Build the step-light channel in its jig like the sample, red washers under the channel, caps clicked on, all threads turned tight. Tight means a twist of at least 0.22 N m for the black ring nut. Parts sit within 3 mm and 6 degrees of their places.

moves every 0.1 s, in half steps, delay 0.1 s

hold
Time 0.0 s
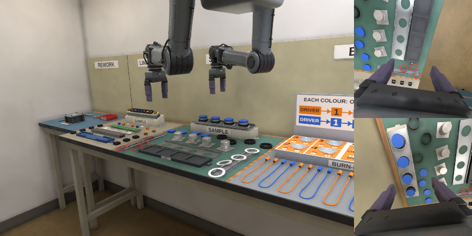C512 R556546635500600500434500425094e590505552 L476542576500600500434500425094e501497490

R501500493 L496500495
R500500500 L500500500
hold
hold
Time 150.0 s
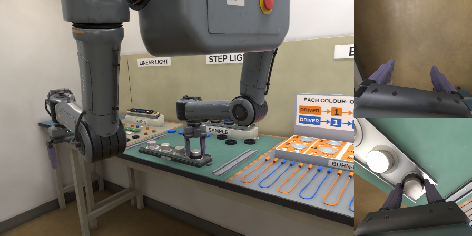C512 R515599538499600500599501515056e555539469 L405578474500600500422500437094e456536401

R502498504502524499500e503500501
R502498504502518499500
hold
hold
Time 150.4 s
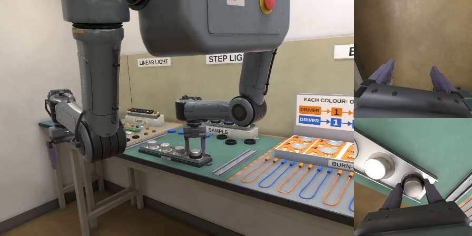C512 R515599538500600500600500499056e555539469 L405578474500600500422500437094e456536401

R503500501500506500517
hold
hold
R503498501499504498500
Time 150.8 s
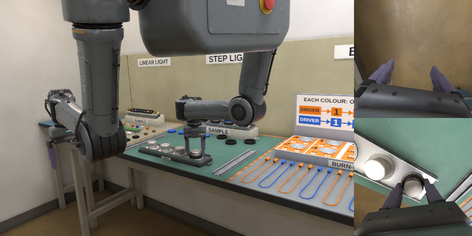C512 R515599538499600500600501498056e554539469 L405578475500600500422500437094e456536401

hold
hold
hold
hold
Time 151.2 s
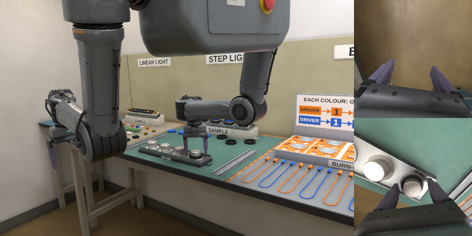C512 R516599538500600500600500497073e555539470 L405578475500600500422500437094e456536401

hold
R500488500
R501474502500498500500e537500514
R511462510500488500500e551500517
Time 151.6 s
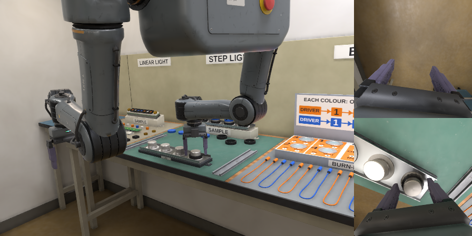C512 R515598538500600500600500496073e557538471 L405578475500600500422500437094e456536401

R524456516500474500500e551496521
R545468533500452500500e533498512
R564484551499430503500
R575494557498418501500
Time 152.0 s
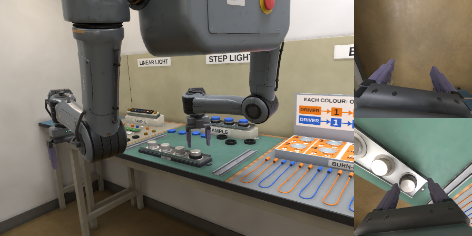C512 R521590542500600501598499517073e567538475 L405578475500600500422500437094e456536401

R581496561500414500500
R582496562502414499500
R580494563503412501500
R579494561500412500500
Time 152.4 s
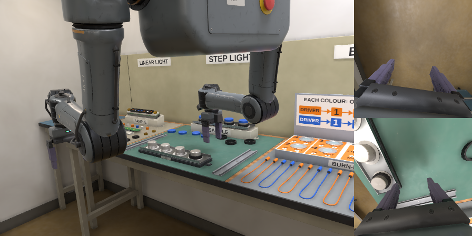C512 R539589555500600500568500573073e566538474 L405578475500600500422500437094e456536401

R579494561500412500500
R580494563502412499500
R580494563502412499500
R582494562502412499500
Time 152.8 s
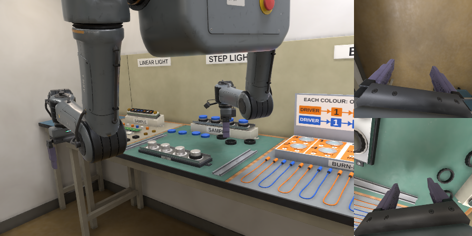C512 R556588569500600500507500600073e564536480 L405578475500600500422500437094e456536401

R580494563500414500500
R579494561500412500500
R579494561503414501500
R572496556503422501500
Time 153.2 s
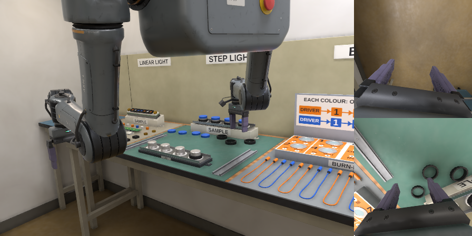C512 R574587583500600499444500583073e567531493 L405578475500600500422500437094e456536401

R559502546502434499500
R536518528500458500500
R516538512500480500500
R505552502
